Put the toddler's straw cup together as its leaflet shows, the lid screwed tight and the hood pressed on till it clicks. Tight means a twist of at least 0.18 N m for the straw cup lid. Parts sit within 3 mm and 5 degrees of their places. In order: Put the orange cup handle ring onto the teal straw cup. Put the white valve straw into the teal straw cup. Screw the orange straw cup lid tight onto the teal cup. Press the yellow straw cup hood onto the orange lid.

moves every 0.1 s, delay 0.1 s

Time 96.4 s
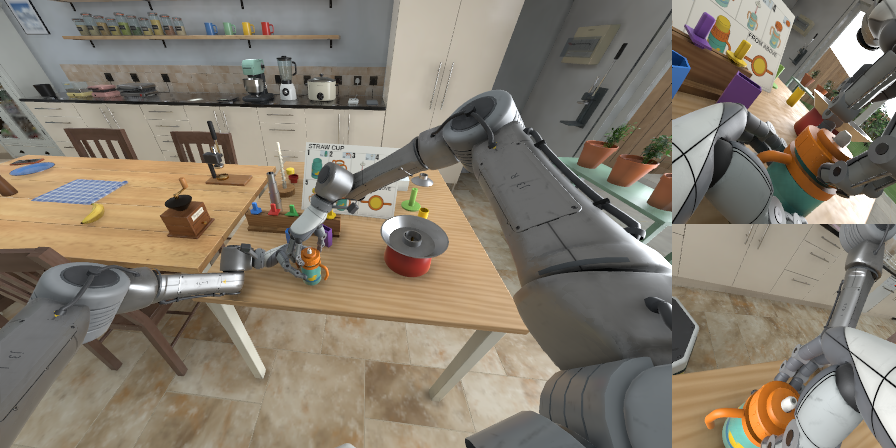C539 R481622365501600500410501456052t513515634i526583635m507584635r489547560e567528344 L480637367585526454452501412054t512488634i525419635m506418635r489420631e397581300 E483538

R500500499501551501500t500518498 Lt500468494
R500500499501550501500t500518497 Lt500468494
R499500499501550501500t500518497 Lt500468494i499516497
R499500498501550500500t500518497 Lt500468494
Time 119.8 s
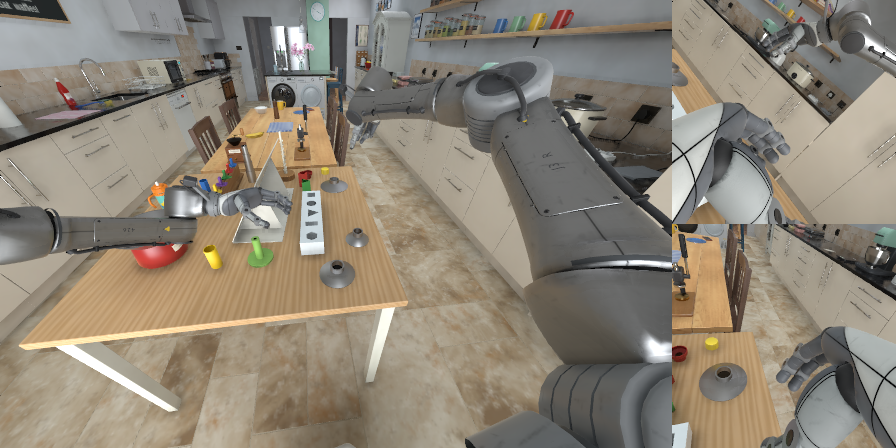C539 R519569455467593518548500588059t512513634i525588636m507588635r489544572e565519342 L461587369585526455453501412072t511493634i525405636m507406635r489405631e380545292 E483538

B502472515
B502476513
B502480510
B501484508
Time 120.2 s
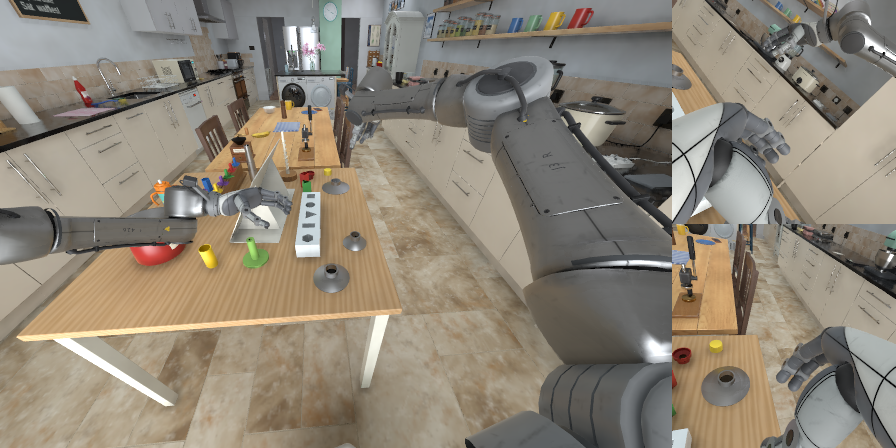C539 R519568455467593518548500588059t512513634i525588636m507588635r489544572e565519342 L461587369585526455453501412072t511493634i525405636m507406635r489405631e380545293 E483538

B501488506
B501492504
hold
B500498501
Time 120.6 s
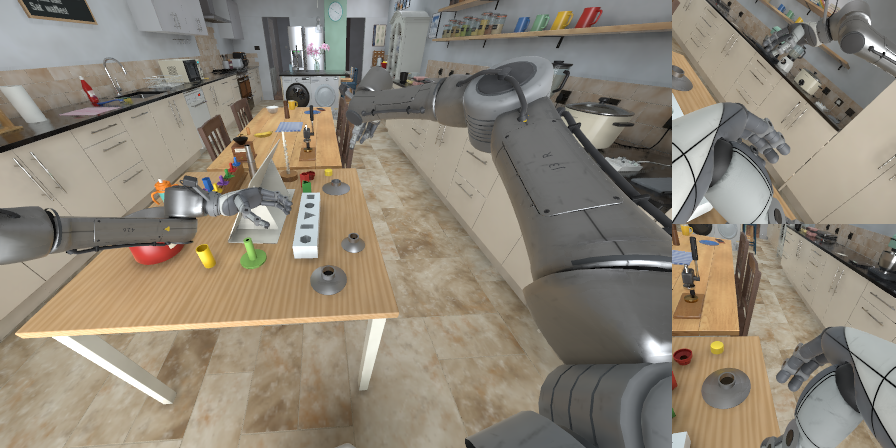C539 R519568455467593518548500588059t512513634i525588636m507588635r489544572e565519342 L461587369585526455453501412072t511493634i525405636m507406635r489405631e380545292 E483538

B500495502
B501490505
B501486507
B501482509
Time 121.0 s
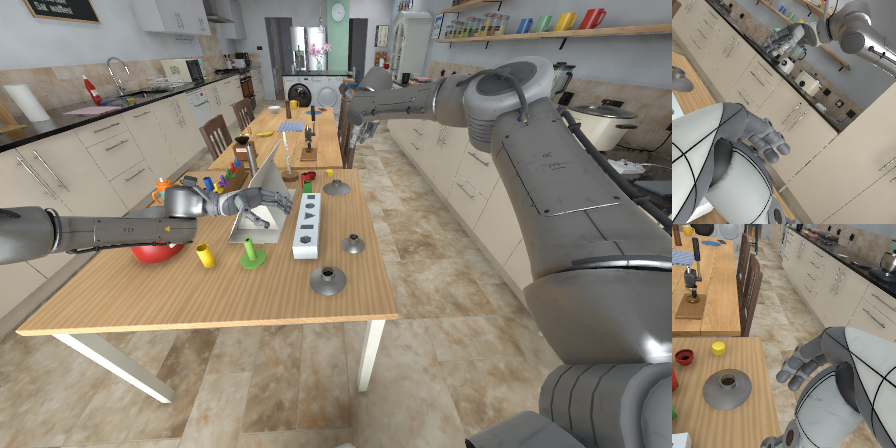C539 R519568455467593518548500588059t512513634i525588636m507588635r489544572e566519342 L462587369585525455453501412072t511493634i525405636m507406635r489405631e381545293 E483538

B502478511
B502473513
B502469515
B503466518
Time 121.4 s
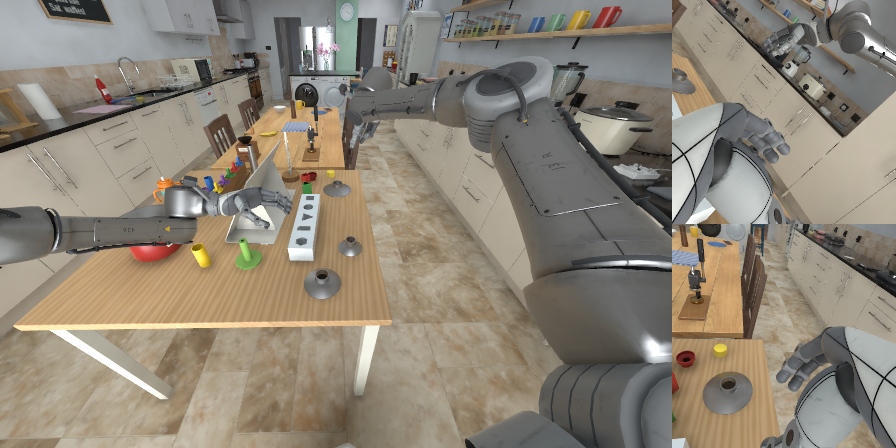C539 R519568455467593518548500588059t512513634i525588636m507588635r489544572e566519342 L462587369585525455453501412072t511493634i525405636m507406635r489405631e381545293 E483538

B504462520
B504458521
B504454522
B504451524
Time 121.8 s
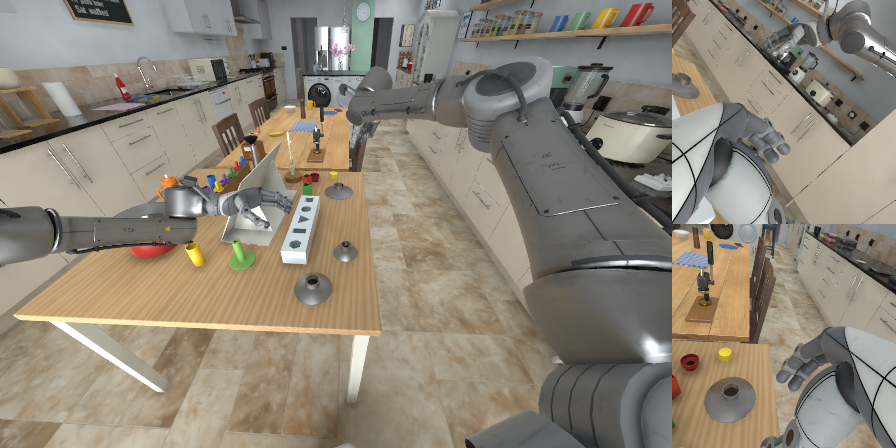C539 R519568455467593518548500588059t512513634i525588636m507588635r489544572e566519342 L462587369585525455453501412072t511493634i525405636m507406635r489405631e381545293 E483538

B505448526
B505445528
B506442529
B506440530
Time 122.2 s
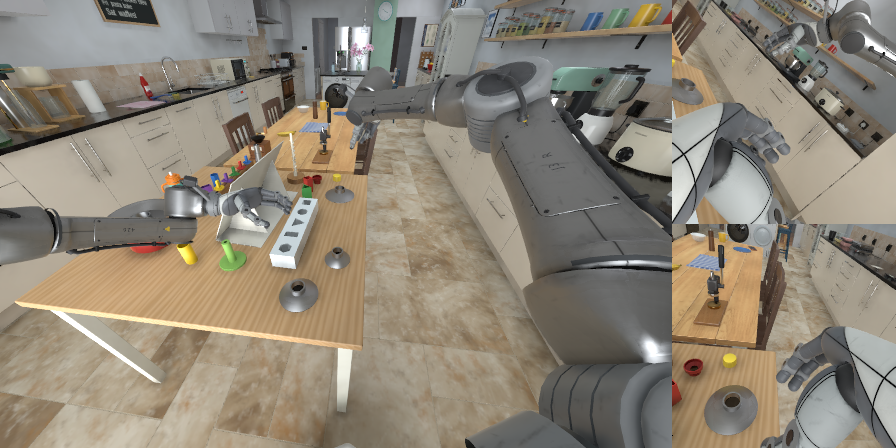C539 R519568455467593518548500588059t512513634i525588636m507588635r489544572e566519342 L462587370585525455453501412072t511493634i525405636m507406635r489405631e381546293 E483538

B506437532
B506435533
B507433534
B507431534
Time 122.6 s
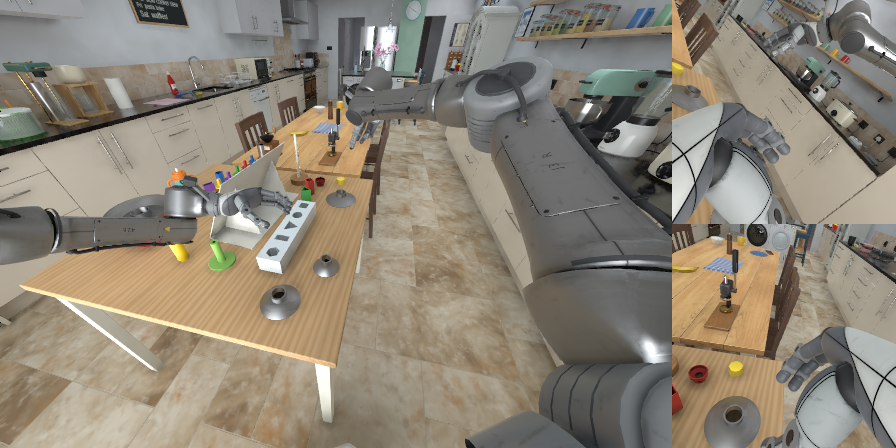C539 R519568455467593518548500588059t512513634i525588636m507588635r489544572e565519342 L461587370585525455453501412072t511493634i525405636m507406635r489405631e380545293 E483538

B507430535
B507429536
B508427537
B508427537
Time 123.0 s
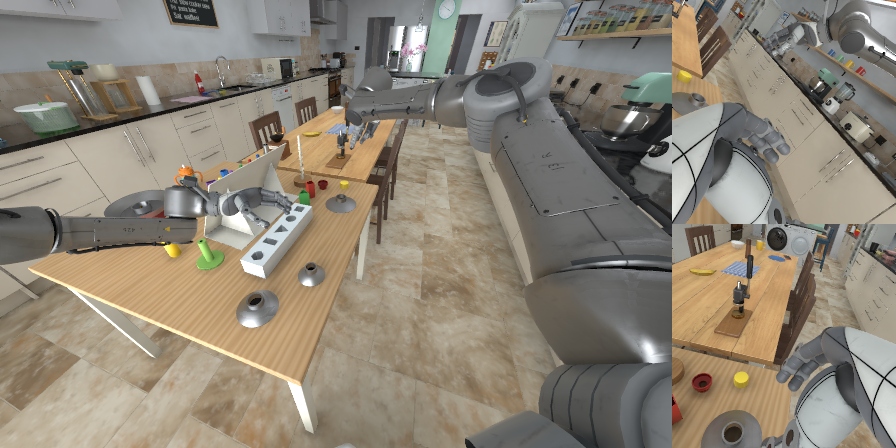C539 R519568455467593518548500588059t512513634i525588636m507588635r489544572e565519342 L461587370585525455453501412072t511493634i525405636m507406635r489405631e380546293 E483538

B508427537
L500499499 B507426537
B507426536
B508426537
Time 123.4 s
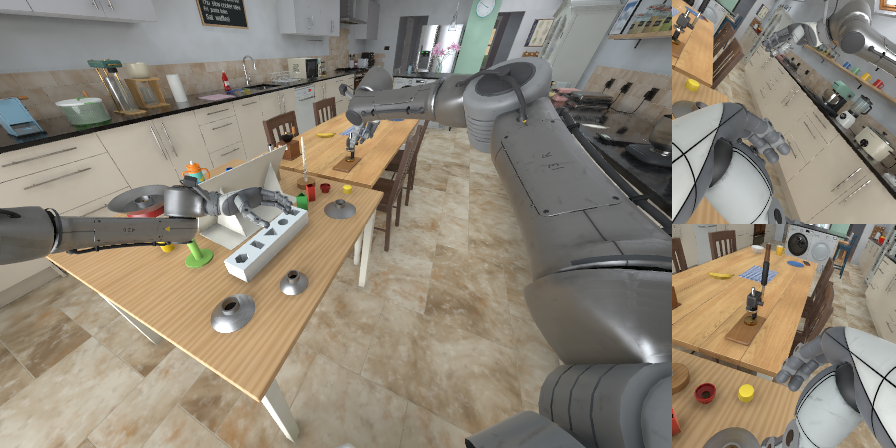C539 R519568455467593518548500588059t512513634i525588636m507588635r489544572e565519342 L462587369585525455453501412072t511493634i525405636m507406635r489405631e380545293 E483538

B508427537
B507428536
B507429535
B507431535
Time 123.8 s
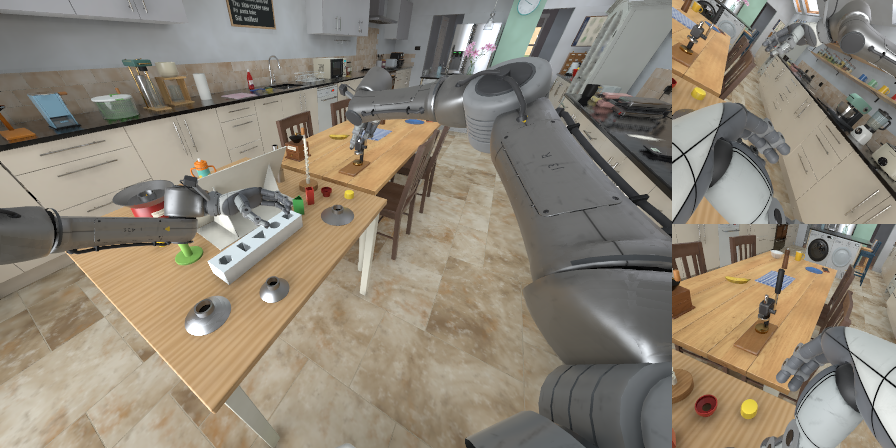C539 R519569455467593518548500588059t512513634i525588636m507588635r489544572e565519342 L461587369585526455453501412072t511493634i525405636m507406635r489405631e380545293 E483538

B507432535
B507434533
B507435532
B506438531
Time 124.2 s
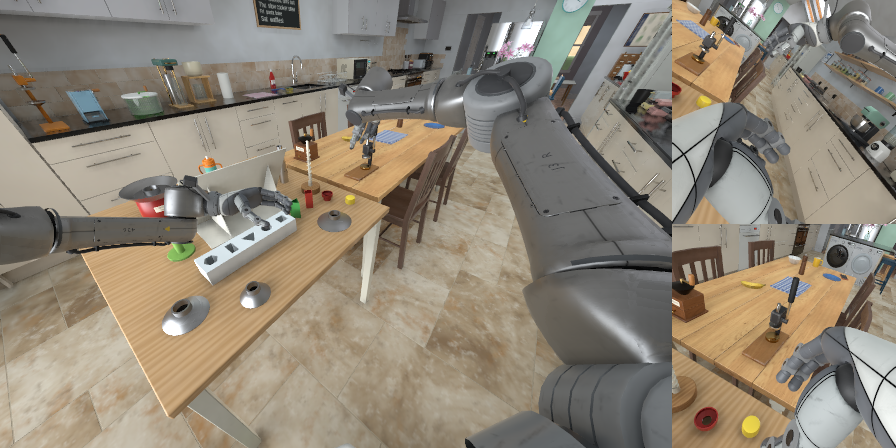C539 R519568455467593518548500588059t512513634i525588636m507588635r489544572e565519342 L461587370585526455453501412072t511493634i525405636m507406635r489405631e380545293 E483538

B506441530
B505443529
B505446527
B505449526
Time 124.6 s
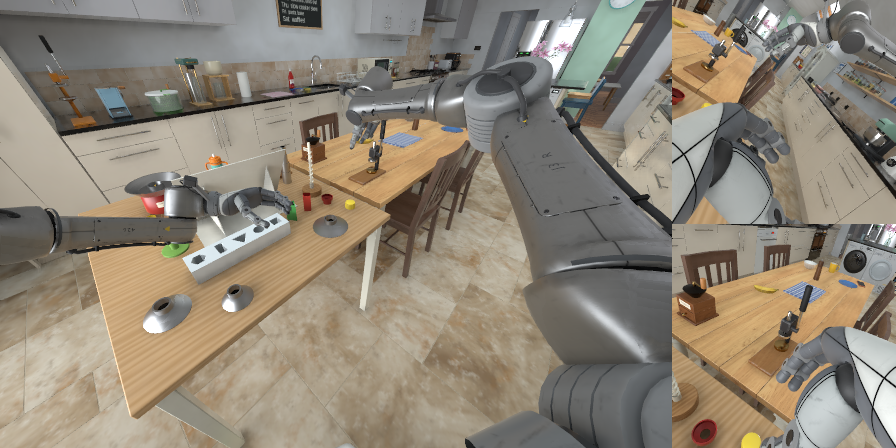C539 R519568455467593518548500588059t512513634i525588636m507588635r489544572e565519342 L461587369585526455453501412072t511493634i525405636m507406635r489405631e380545293 E483538

B504452524
B504455522
B504459520
B503463519
